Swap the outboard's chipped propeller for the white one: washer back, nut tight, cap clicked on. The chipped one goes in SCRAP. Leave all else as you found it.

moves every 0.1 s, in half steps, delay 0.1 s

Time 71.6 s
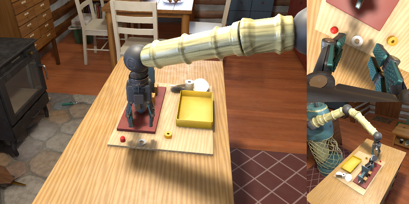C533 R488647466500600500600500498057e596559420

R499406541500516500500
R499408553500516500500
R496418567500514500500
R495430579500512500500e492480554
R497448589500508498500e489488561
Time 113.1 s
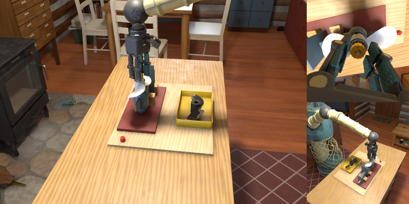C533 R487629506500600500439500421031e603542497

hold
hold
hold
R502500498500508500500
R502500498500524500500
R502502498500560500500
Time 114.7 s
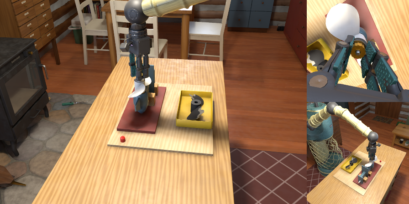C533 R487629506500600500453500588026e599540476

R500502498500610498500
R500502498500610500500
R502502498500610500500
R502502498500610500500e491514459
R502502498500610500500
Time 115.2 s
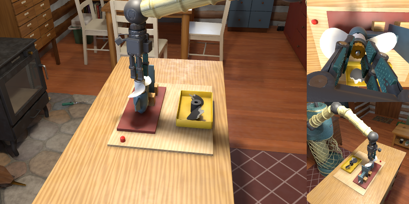C533 R487629506500600500552500586026e597543465

R500502498500612500500
R502502498498612500500
R502502498498612500500
R502502498500612498500e491522467
R502502498500610498500
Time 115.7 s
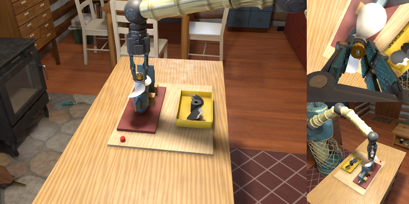C533 R487629506500600500599500488026e594549454

R500502498500610498500
R502502498500612498500e491522474
R502502500500606500500
R502502498500574500500
R502502498500540500511
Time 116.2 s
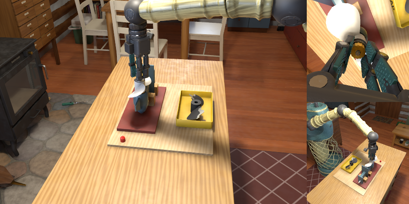C533 R487629506499600501550501413026e592554447

R502502498498516500500
hold
hold
hold
R500502500500488500500
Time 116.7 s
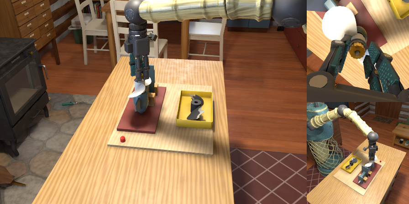C533 R487629506500600500543500410037e591554447

R500502500500470500500
R500500500502438500500e503490507
R500500498502406500500
R500500498500392500500
R502500500500390500500
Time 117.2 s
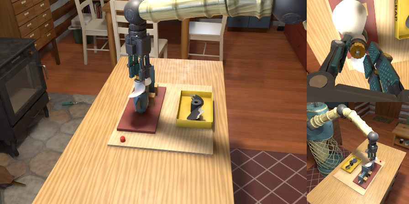C533 R487629506500600500589500455037e592551451

R502502502500390500500
R500502498500388500500e510478527
R500502498500390500500
R500500498500390502500
R502500500500390502500
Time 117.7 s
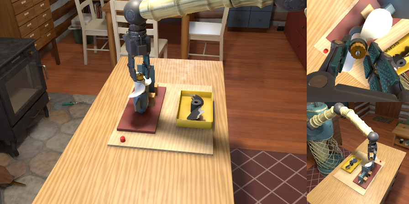C533 R487629506500600500589500545037e594547457

R502500500500388500500e510482531
R500500498500388500500
R501502496500390500500
R502502500500390500500
R500500500500390502500
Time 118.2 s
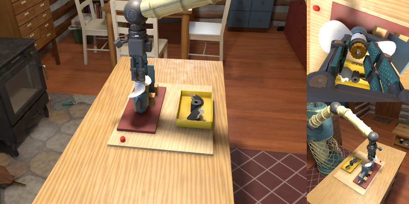C533 R487630506500600500506500600037e597542467

R500500500500390502500
R500500498500390500500e510492537
R500500498500390500500
R500500498502388502500
R502500500500388502500
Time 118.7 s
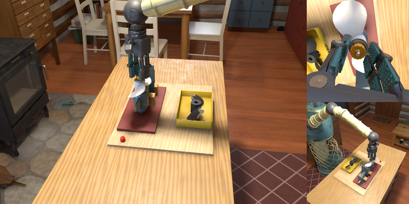C533 R487630506500600500417500555037e599540478

R502500500500390500500
R500502500500390500500
R500502498500390500500
R502500498500388502500e508500537
R502500498500396502500
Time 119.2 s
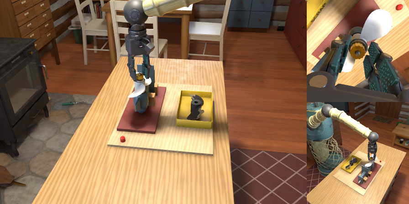C533 R487630506500600500410500456037e602540491

R500500498500424500500
R500502500500458500500
R500502500500482500500
hold
hold
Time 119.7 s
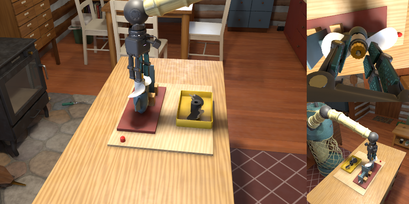C533 R487630507500600500442500418037e603542497

R500500498500500500463
hold
hold
hold
hold
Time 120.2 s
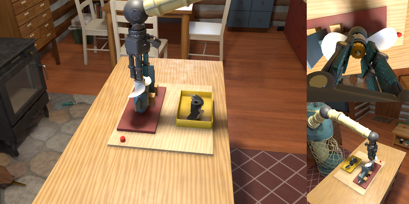C533 R487630506500600500443500418025e603542496

hold
R502502498500512500500
R502502498500530500500
R502502498500562500500
R502502498500594500500
R500502498500608500500
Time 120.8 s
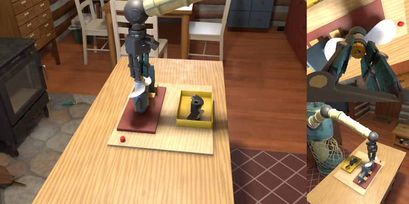C533 R487630506500600500419500442025e603541494

R500502498500612500500
R500502498500610500500
R502502498500612500500
R502502498500612500500e493496449
R500504498500610498500
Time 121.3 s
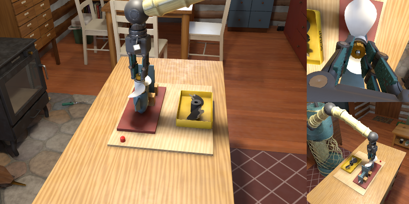C533 R487629506499600500414500550025e600539480

R500504498500610498500
R500504498498612498500
R500504498498612498500
R500504498500610498500
R500504498500610498500e491512455
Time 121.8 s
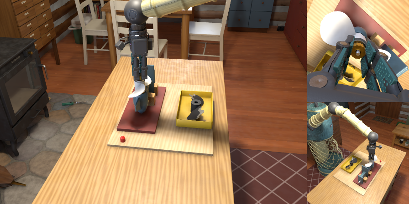C533 R487629506500600500489500599025e598541471

R500504498500612500500
R500504498500610500500
R502504498498610500500
R502504500498610500500e490518463
R502504500498612500500
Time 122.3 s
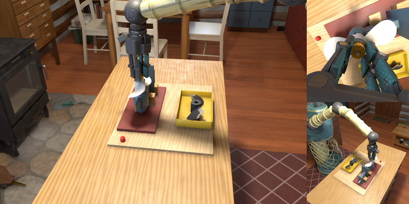C533 R487629506500600500580500560025e596544461

R500504498500612498500
R500504498500610498500
R502504498500612500500
R502504500500612498500
R502504500498612498500e491526474
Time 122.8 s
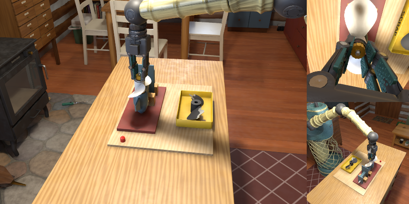C533 R487629506499600500592501460025e593550452

R502504498500606500500
R502504498500576498500
R502502498500544498512
hold
R502502500500504500500
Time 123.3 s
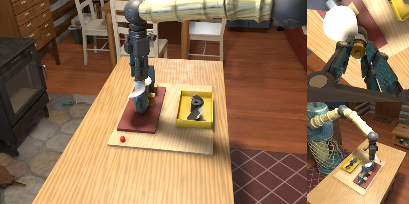C533 R487629506500600500544501410030e591555447

R500502500
R500502500498498500500
R500502498500488500500
R502502500500470500500
R502500498500438500500
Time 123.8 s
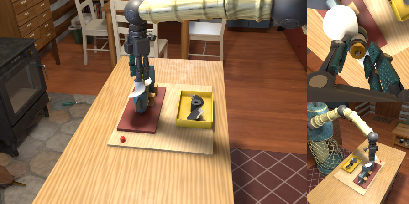C533 R487630506500600500553500415037e591554448

R500500500500406500500e506482520
R500500500500392500500
R500502498500390500500
R500502498500390502500
R502500500500388502500
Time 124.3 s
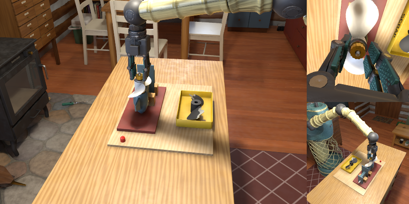C533 R487630506500600500599500485037e593550453

R502500500502390500500e510480527
R500500498502390500500
R500500498500390500500
R502500500500390500500e511480535
R502500500500390502500
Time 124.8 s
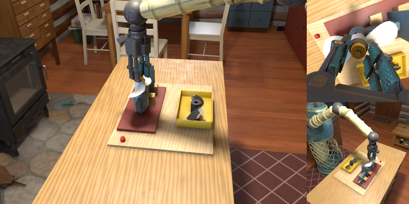C533 R487630506500600500563500578037e596545461

R500502498500388500500
R500500498500388500500
R500500500500388500500e510486537
R500500500500390502500
R500502498500390502500
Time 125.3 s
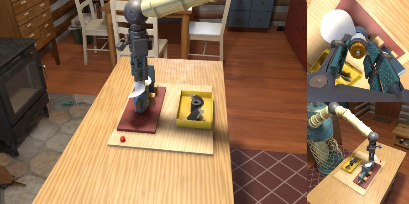C533 R487630506500600500464500593037e598541472

R502502498500390500500
R502500500500390500500
R500500498500390500500e510496537
R500500498500390502500
R500502498500390502500
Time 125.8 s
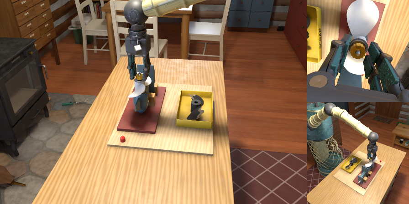C533 R487630506500600500401500516037e601540483

R502500500500390500500
R502500500500388500500
R500500498500396502500
R500500498500424502500
R500500498500456500500
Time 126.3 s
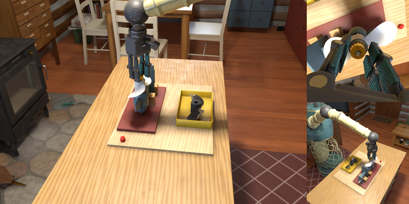C533 R487630506500600500433500426037e603541495

R500502500500482500500
R500502498
hold
R502500498500500500463
hold
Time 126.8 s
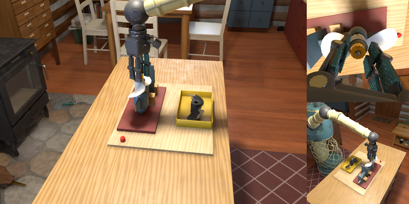C533 R487630506500600500443500418037e603542497

hold
hold
hold
hold
R500502500500512500500
R500502500500530500500
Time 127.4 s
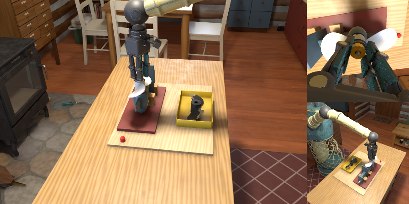C533 R487630506500600500441500420025e603542497

R500502498500562500500e499488467
R500502498500594500500
R500502498500610498500
R500502498500610498500
R502502500500610498500
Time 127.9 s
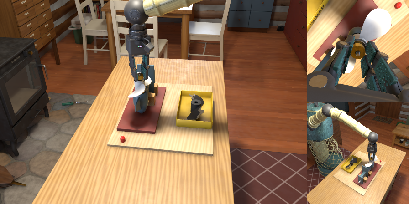C533 R487630506500600499402500479025e602540490

R502502500500612498500
R502502498500610498500
R502502498500610498500
R502502498500610498500e491504449
R502504498500612498500
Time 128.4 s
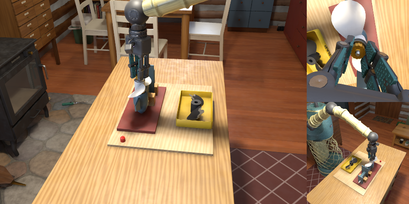C533 R487630506499600499432500574025e600539479

R502504498500612498500
R502504498500610498500
R502504498498610498500
R502504498498610498500
R502504498498612498500e489518459
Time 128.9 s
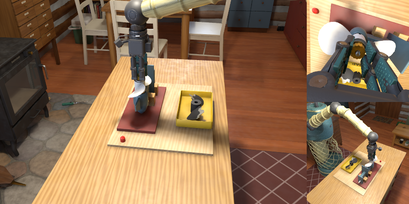C533 R487630506499600500530500595025e597542467

R502504498498612498500
R502504498498610498500
R502504498498610498500
R502504498500610498500
R502504498500610500500e489520465
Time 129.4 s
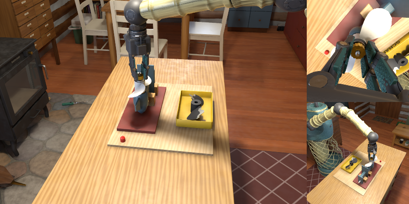C533 R487630506500600500597500522025e594547457

R502504498500610500500
R502502498500610498500
R502502498498612498500
R502502498498606500500
R502502498500576498500e493518484
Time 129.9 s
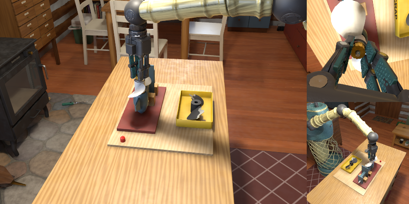C533 R487629506499600500569500427025e592552449

R500502498500544498512
R500502498500520500500
hold
hold
R502502500500496498500
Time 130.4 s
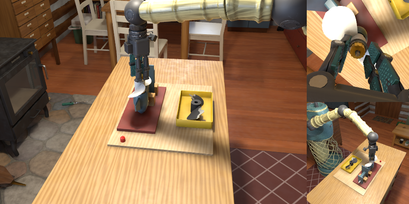C533 R487629506499600500544500410037e591555446

R502502500500486498500
R500502500500470500500
R500502498500436500500
R500500498500404500500e508478518
R500500500500392502500
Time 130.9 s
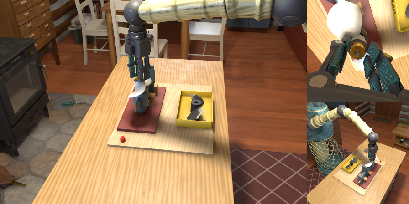C533 R487630506500600500573500431037e591554448

R502500500500390502500
R502502500500388500500
R500500498500388500500e509480526
R500500498500390500500
R500500498500390500500
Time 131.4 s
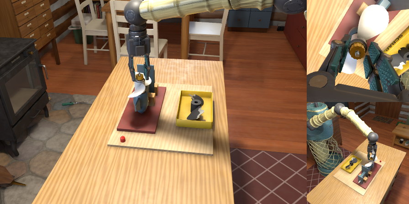C533 R487630506500600500596500528037e594548456

R502500500500390502500
R502502500500390502500
R500500498500390500500e511482533
R500500498502390500500
R500502498500390500500
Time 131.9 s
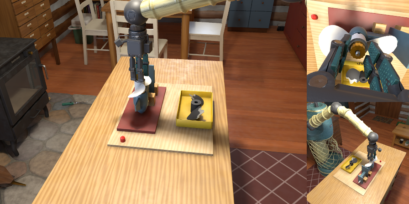C533 R487630506500600500514500599037e597542467

R500500498500390500500
R502500502500390502500
R500500500500390502500e512490537
R500500498500390500500
R500500498500390500500
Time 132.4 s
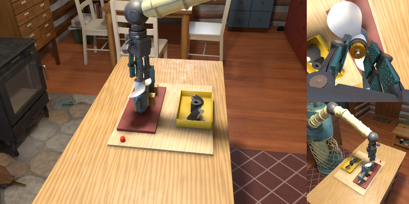C533 R487630506500600500428500570037e599540476

R502500498500388502500
R502502500500388502500
R500502498500388500500
R500500498502390500500
R500500498500392500500e508502537
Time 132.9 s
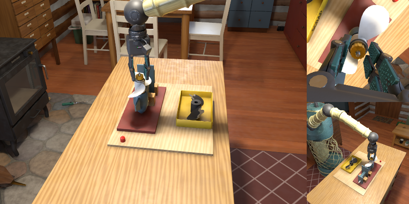C533 R487630506500600500404500473037e602540488

R502500500500396500500
R502502500500422502500
R500502500500454502500
R500500498500478500500
hold
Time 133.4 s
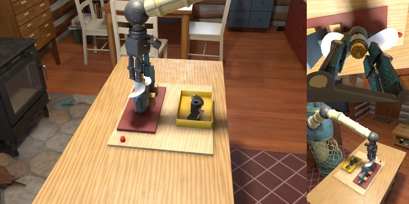C533 R487630507500600500445500417037e603541497

hold
R500500500500502500463
hold
hold
R502502498
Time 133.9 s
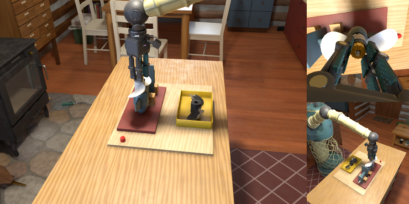C533 R487630506500600500445500416026e603542497

hold
hold
R502502498500518500500
R502502498500542500500
R502502498500572500500
R502502498500596500500
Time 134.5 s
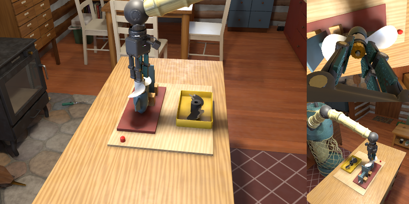C533 R487630506500600500433500425026e603541495

R502502498500610500500
R502502498500612500500e493490449
R502502498498612500500
R500502498498610498500
R502502498500612498500
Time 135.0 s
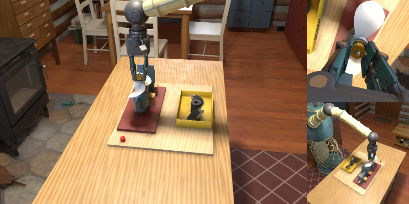C533 R487630506500600500401500513026e601539485

R502502498500612498500
R500502498500610498500e490506451
R500502498500612498500
R500504498498612498500
R500504498498610498500
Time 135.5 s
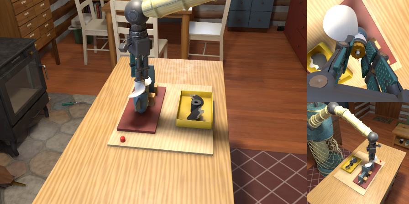C533 R487630506499600500472499596026e598541470

R502504498498610498500
R500504498498610498500e491516459
R500504498498610500500
R500504498498612500500
R500504498498612500500
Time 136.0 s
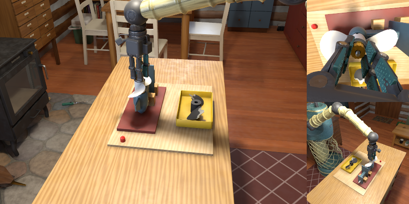C533 R487630506500600500560500580026e596544461

R502504500500612500500
R502504500500612500500e491520465
R502504500498610500500
R500504498500612500500
R502504498500612500500
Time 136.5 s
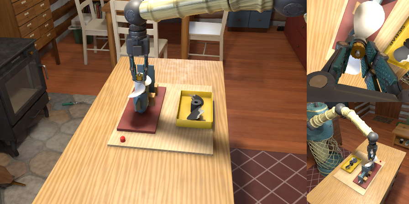C533 R487630506500600500599500488026e593550453

R500504498500608500500e491522474
R502504500500604498500
R502502500500584500500
R502502500500558500500
R504502501500532498500
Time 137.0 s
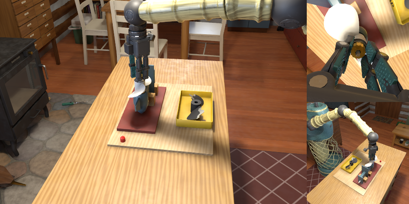C533 R487630506499600500549501413026e591555447

R502502498500510500500
hold
hold
R502502498500502500514
hold
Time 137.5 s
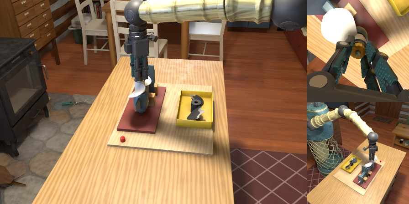C533 R487630506500600500536500407025e591556446

hold
R500502500
R500496500
R500482500
R500466498500500500493
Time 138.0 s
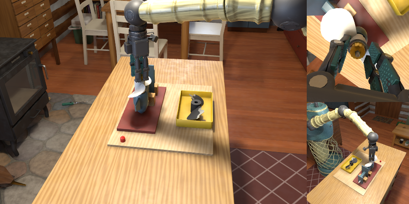C533 R487630506500600500536500407039e591556446

R501456496500498500500
R494454480500496500500e505488497
R484456453500492500500
R473468427500488500500
R468484411500486500500
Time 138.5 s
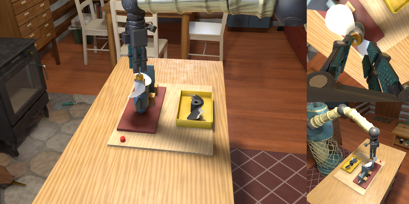C533 R485618501500600500539500408032e592553445

R465508406500482500500
R467534409500480500500
R471556418498480500500
R474572431498478500500e487546477
R479586444500478500500
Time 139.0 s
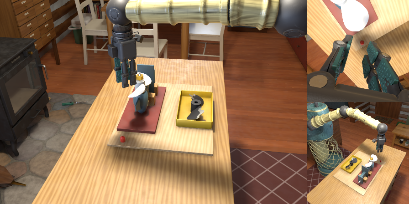C533 R476622478500600500553500415032e590559440

R483596455500478502500
R489598467500480502500
R495600478500484500500
R495596485500486500500
R497584493500490502500
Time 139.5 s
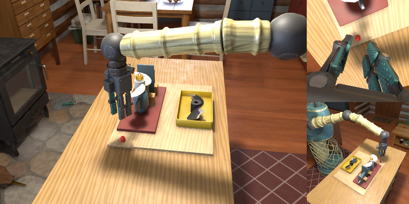C533 R472647467500600500568500427032e586573435

R499562496500494502500
R500540498
R500520498500498500500
R500510500
hold
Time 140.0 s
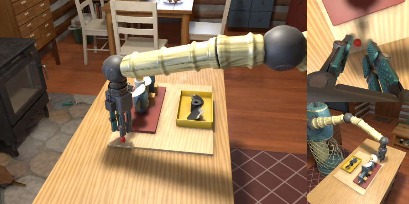C533 R471662466500600500573500431032e585579435

hold
hold
hold
R502512500
R502524500e499510494
R500536500
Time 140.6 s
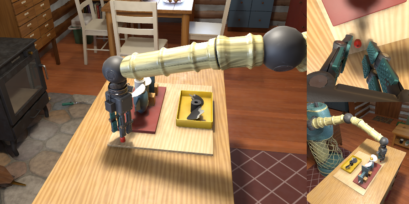C533 R471664466500600500573500431032e584581434

R500542500
R500536500
R502524500
R500514500
R500508500
